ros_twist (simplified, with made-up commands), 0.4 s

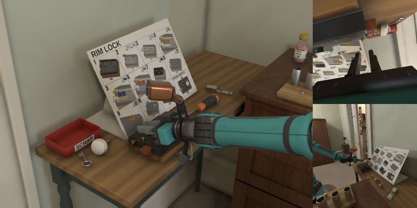R 695 141 94, 82 47 -32, -50 87 0, 22. Base. Camera -200 497 725, 79 -35 -50, -40 -92 1

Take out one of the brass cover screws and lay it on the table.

twist: {linear: {x: -0.003, y: 0.001, z: -0.008}, angular: {x: 0.02, y: -0.06, z: -0.02}}
gripper: {position: 0.022}
cmd_vel: {linear: {x: 0.000, y: 0.000}, angular: {z: 0.000}}
